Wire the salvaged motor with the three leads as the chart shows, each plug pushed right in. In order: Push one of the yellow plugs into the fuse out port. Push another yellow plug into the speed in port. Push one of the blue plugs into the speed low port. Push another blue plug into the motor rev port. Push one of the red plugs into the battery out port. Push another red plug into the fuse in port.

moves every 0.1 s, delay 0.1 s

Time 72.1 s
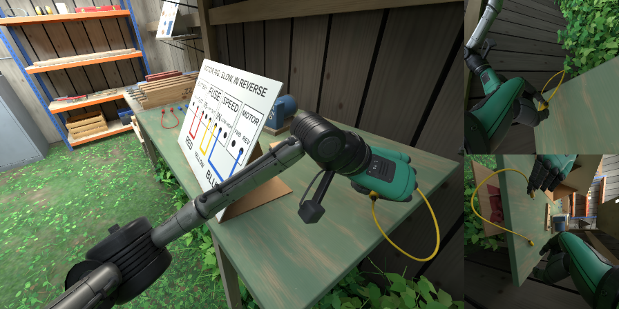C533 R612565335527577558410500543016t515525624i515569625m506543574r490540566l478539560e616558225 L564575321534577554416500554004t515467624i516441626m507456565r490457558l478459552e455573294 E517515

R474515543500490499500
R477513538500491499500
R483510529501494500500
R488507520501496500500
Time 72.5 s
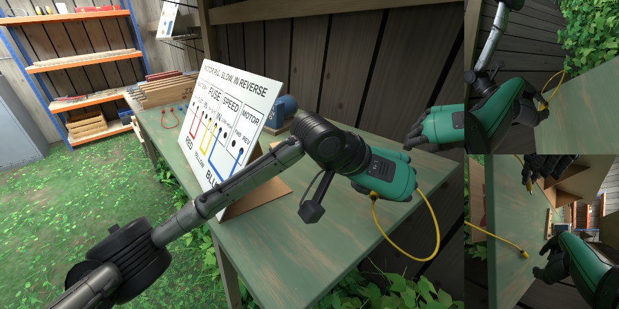C533 R601571352520577560405500531016t515525624i515569625m506543574r490540566l478539560e607559241 L564575321534577554416500554004t515467624i516441626m507456565r490457558l478459552e455573294 E517515

R494503510501498500500
hold
R501500500
hold
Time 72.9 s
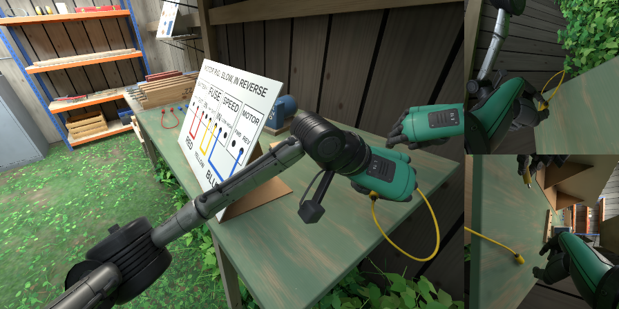C533 R599572356518577561404500528016t515525624i515569625m506543574r490540566l478539560e605558244 L564575321534577554416500554004t515467624i516441626m507456565r490457558l478459552e455573294 E517515

hold
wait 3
R499499500
hold
hold
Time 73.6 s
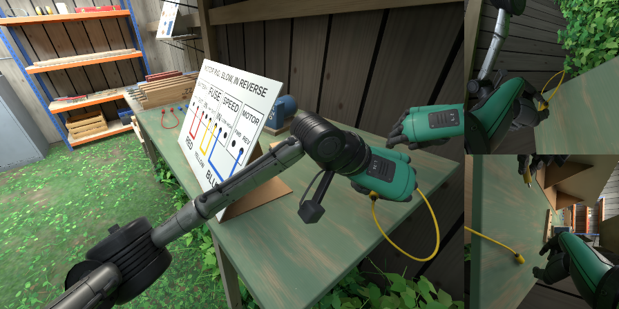C533 R599572356518577562404500528016t515525624i515569625m506543574r490540566l478539560e605559244 L564575321534577554416500554004t515467624i516441626m507456565r490457558l478459552e455573294 E517515

R500499500
hold
R500501500
R500512500499500500500
R500522499497499501500
R500526499
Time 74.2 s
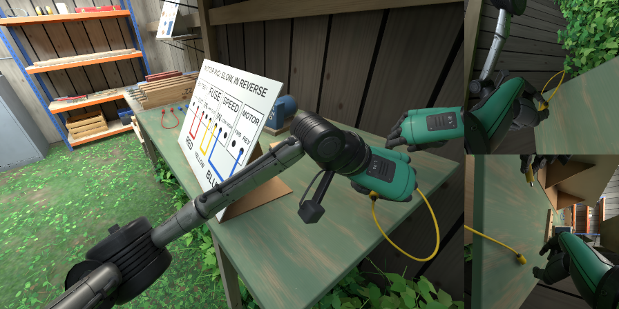C533 R599577356518578560404500528016t515525624i515569625m506543574r490540566l478539560e604560244 L564575321534577554416500554004t515467624i516441626m507456565r490457558l478459552e455573294 E517515

R500522500
R500519499499500500500
R500515499e501503497
R500510500
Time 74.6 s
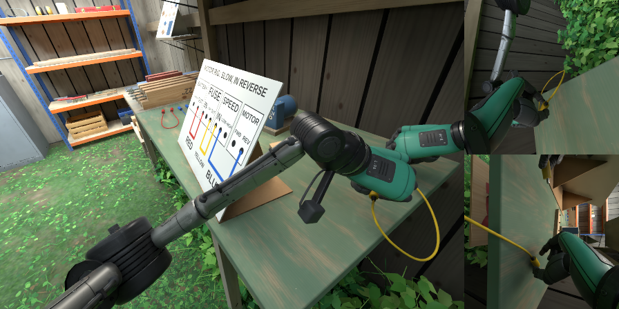C533 R599586356517579559404500528016t515525624i515569625m506543574r490540566l478539560e604562243 L564575321534577554416500554004t515467624i516441626m507456565r490457558l478459552e455573294 E517515

hold
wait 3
Rt500500501
Rt500504500i500495500 Lt501493499
R499500500t500505500
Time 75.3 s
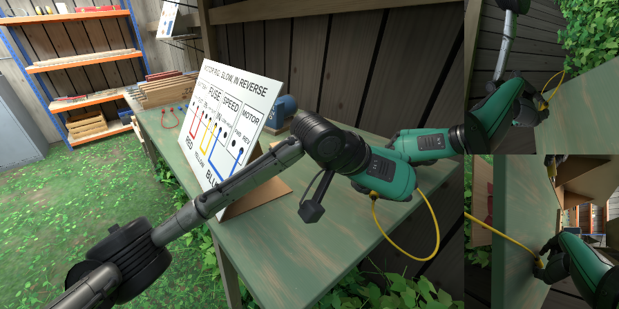C533 R599586356517579559404500528016t515524624i515569625m506543574r490540566l478539560e604562243 L564575321534577554416500554004t515467624i516441626m507456565r490457558l478459552e455573294 E517515

R499501501t500506500i500494500
Rt500505500i501494500
Rt501504500i501494500
R501501500t500505500i501493500
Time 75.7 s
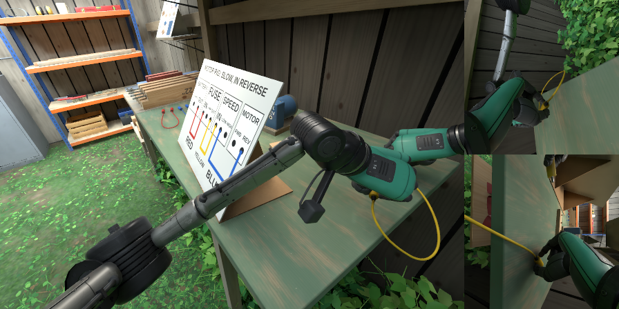C533 R599586356517579559404500528007t515531624i515564626m506543574r490540566l478539560e604563244 L564575321534577554416500554004t515467625i516441626m507456565r490457558l478459552e455573294 E517515

Ri501492499
Rt500499500
Rt501505498i502491497r500500499l501500499
Rt501511496i502487495m500500497r500500497l501500497
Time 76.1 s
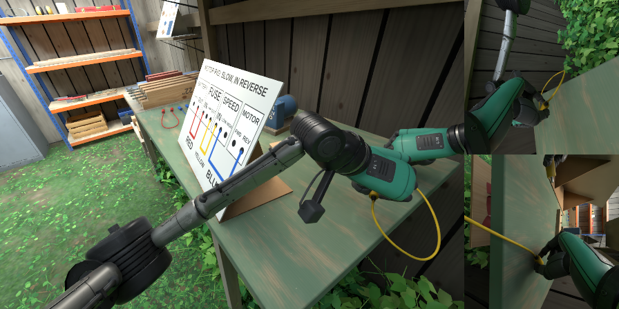C533 R599586356517579559404500528004t515532625i515560626m506543574r490540566l478539560e604562243 L564575321534577554416500554004t515467625i516441626m507456565r490457558l478459552e455573294 E517515

Rt502517494i503484494
Rt501515495m500500497r500500497l501500497
R501496499m500500497r500500497l501501497
R501486499m500500497
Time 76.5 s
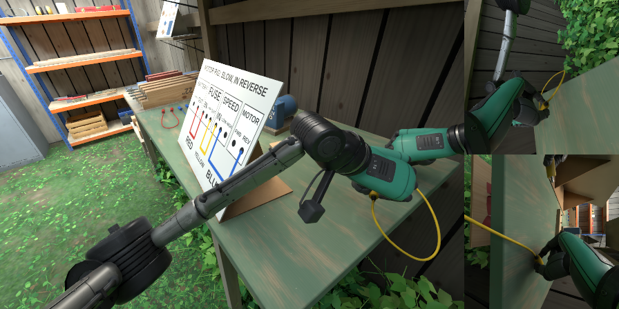C533 R599586356517579559404500528002t515534624i516559626m506543571r490540563l479539557e604562243 L564575321534577554416500554004t515467625i516441626m507456565r490457558l478459552e455573294 E517515

R497477496500500499500t501512497i502487496m500500497r500500497l500500498 L497496499500499500500
R491474490500500498500t501507498i501491497m500500497l500500498 L489487496500497500500
R485476482499499496500t501506499i501493498m500500497r500501497 L481477493499494500500
R479477474499499495500l500501499 L473469492499492501500t501492497
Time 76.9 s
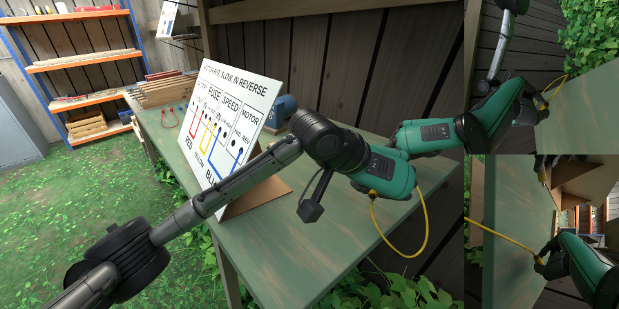C533 R597579354518579559404501528003t515533624i516559626m506543567r490540560l479539554e605560242 L562573320533577555415500552004t515467625i516441626m507456565r490457558l478459552e453572294 E517515

R474477469499499494500t500508498i501492498m500501498l500501499 L468466491499491501500t501490497i501509497m500500499r500500499
R471477464498499493500t501510497i501491497r500501499l500501499 L462466491499490501500t501489496i502511496
R468476462498498493500t501511496i501489496m500501498l500501499 L458469492498490501500t501488496i502512496m500499498r500500498l500500499
R467476461498498493500t501512496i502488496r500501499l500501499e511489486 L455474493498491501500t501487496i502513496
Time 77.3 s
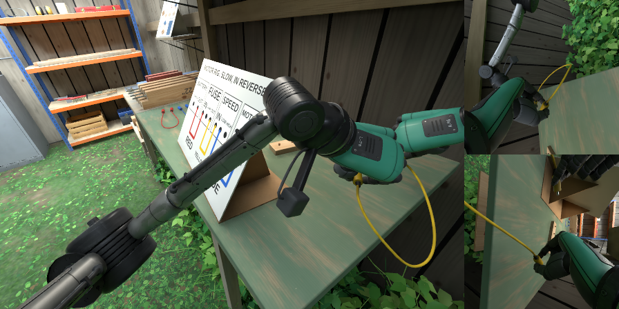C533 R586568340525578558404511526003t516533624i516559626m506544564r490541558l478541552e612559234 L547559317525578558408500539003t516467624i516441626m507456564r490457557l478459552e445568297 E517515

R468476461498499493500t501513496i502486495 L453478495498492501500t501485495i502515495
R468476461497499493500t501515496i502485495r499501499 L452482496499492501500r500499499
R468477461497498493500 L453485497499492501500
R468477462498498493500r500501499 L458487497498493501500
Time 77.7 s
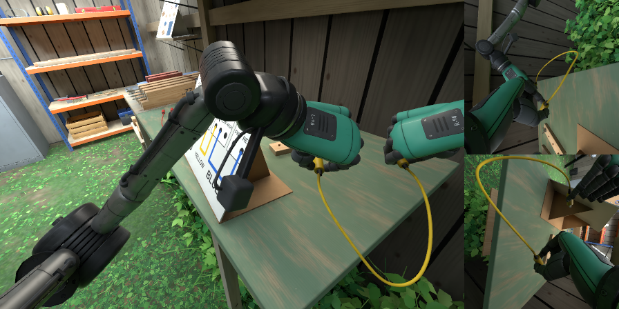C533 R574560326531576557405520524003t516533624i516559626m506545563r490542557l478542551e614555231 L530551315519579559405501530003t516466624i516441626m507455563r490457556l478459551e436567297 E517515

R470477464498499493500t501514495 L465489498498495501500
R473479467498499494500 L474492498499496501500
R477483473498499495500 L483495499500497501500
R483487479498499496500 L492498499t501488496i502513496
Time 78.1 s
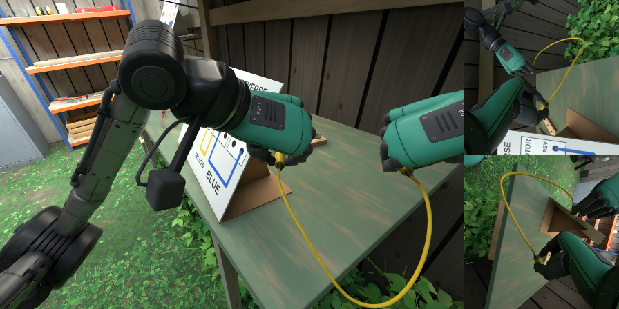C533 R562551312537574556407530521003t516534624i516559626m506545563r490543556l478542551e615551233 L515547314514580559402501522003t516466624i516441626m507455563r490457556l478459551e426566296 E517515

R489492487t500512496i502486495m500500499 L498499500t501492498i502508498m500500499
R495496494499500499500t500507498i502491497l500500499 Lt500494498i501507498m500501500
Rt500506499i501492498m500500501l501500500 Lm500501501r500501501l501500501
Rt500506498r500500501l501500501
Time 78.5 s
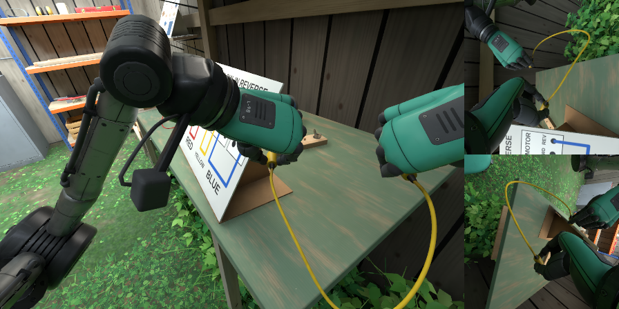C533 R557547305539574555408534520003t516534624i516559626m506545563r490543556l478542551e614548235 L513546314513580559402500521004t516467624i516441626m507455563r490457556l478459551e425565295 E517515

Rt500507498i501493498m500500502 Lm500500502r500501501
hold
hold
R500497499 L500497499
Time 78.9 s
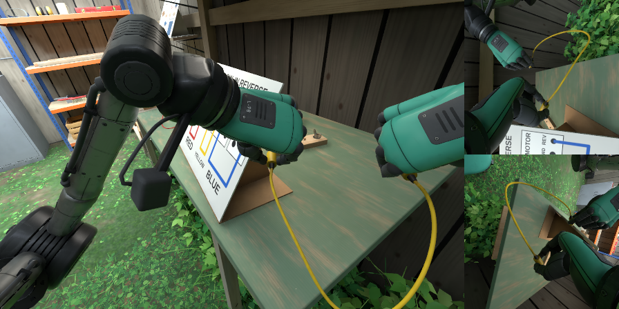C533 R557547305540574555408534520004t516533624i516560626m507545564r490543557l479542552e613548236 L513546314513580559402500521004t515467624i516441626m507456565r490458557l478459552e425565296 E517515

R500489498501500500500e498493499 L499490499e497488498
R499479498e495486497 L499480498e493476494
R499471498e493479496 L499471497e492467491
R499471498e492477496 L499470497501500500500e493466491
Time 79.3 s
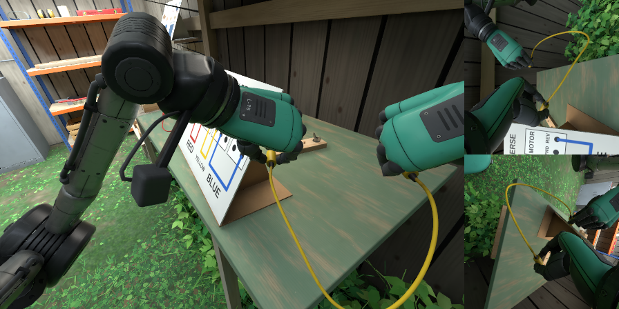C532 R557546306540573555408534520004t516533624i516560626m507545565r490543557l479542552e613549236 L513546315512580559402500521004t515467624i516441626m507456565r490458557l478459552e424564296 E517516

R500475499500500499500e493478495 L499475500e493470491
R500478501e494479495 L500479501500500500500e494472490
R500481501e495480494 L501481501e494474490
R500482501e495482493 L500482501e494475490
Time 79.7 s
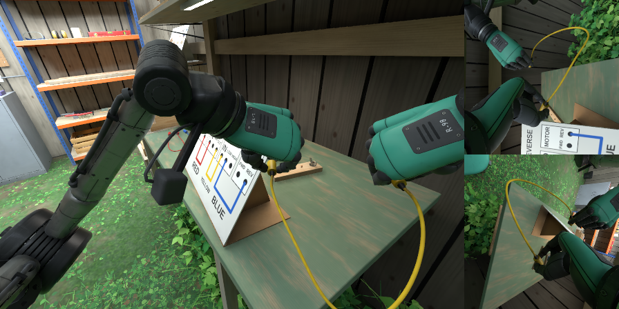C528 R559549313540573555409535521004t516533624i516560626m507545565r490543557l479542552e612553241 L515548322513579560402500521004t515467624i516441626m507456565r490458557l478459552e424564300 E517515

R500488501e495485492 L500488501499500500500e493479489
R500496501499500501500e496493495 L500496501e494488492
R500501501
hold
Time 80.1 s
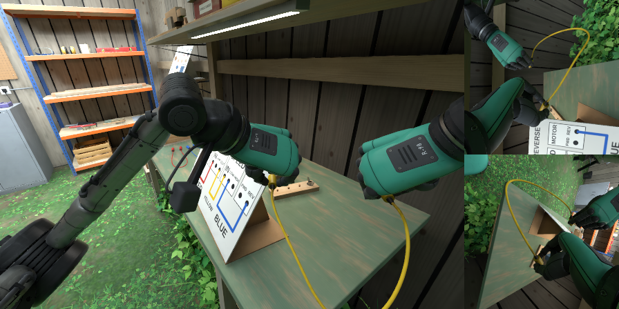C526 R561555318540573555409535521004t516533624i516560626m507545565r490543557l479542552e611558243 L517554327513580559402500521004t515467624i516441626m507456565r490458557l478459552e424567302 E517515

hold
L500498500
L500498499
hold
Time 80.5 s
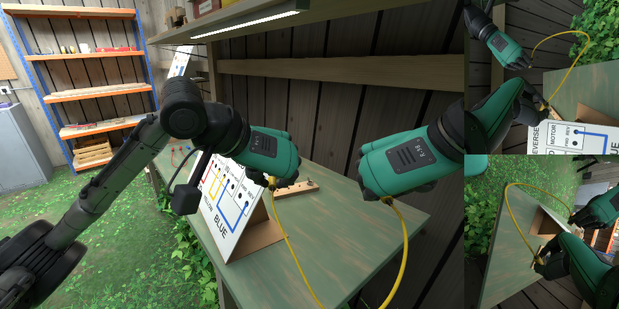C526 R561555318540574554408534521004t516533624i516560626m507545565r490543557l479542552e611558243 L517554327513580559402500521004t515467624i516441626m507456565r490458557l478459552e423567301 E517516

B499504497
B499512492
B498521486
B497530480
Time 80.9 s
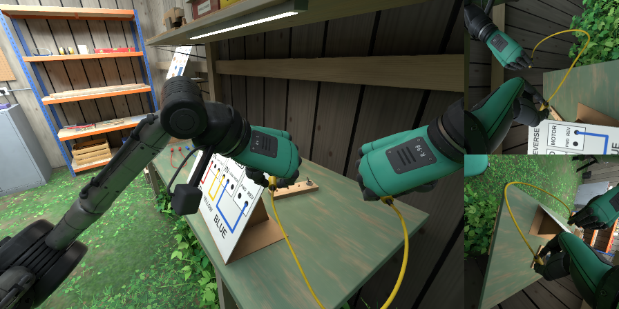C526 R561555318540574554408534521004t516533624i516560626m507545565r490543557l479542552e610558243 L517554327513580559402500521004t515467624i516441626m507456565r490458557l478459552e422567301 E517515

B496538474
B496545470
B496550466
B496555462
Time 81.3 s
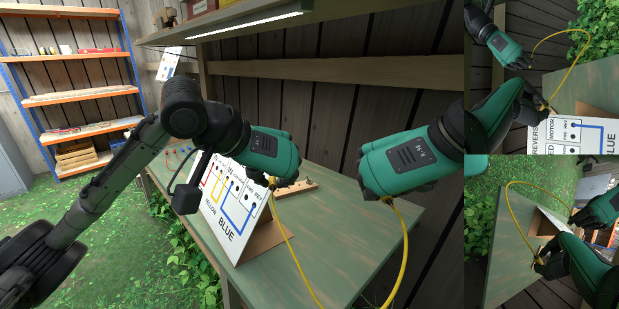C526 R561555318540574554408534521004t516533624i516560626m507545565r490543557l479542552e611558243 L517554327513580559402500521004t515467624i516441626m507456565r490458557l478459552e423567301 E517515

B495559460
B495561459
B495562458
B496561458
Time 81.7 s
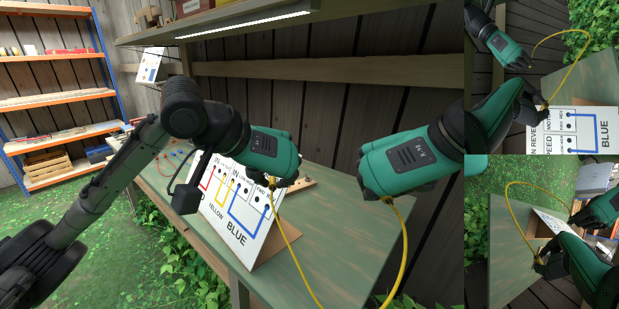C526 R561555318540574554408534521004t516533624i516560626m507545565r490543557l479542552e611558243 L517554327513580559402500521004t515467624i516441626m507456565r490458557l478459552e423567301 E517515

B495559459
B496556462
B496552465
B496546469
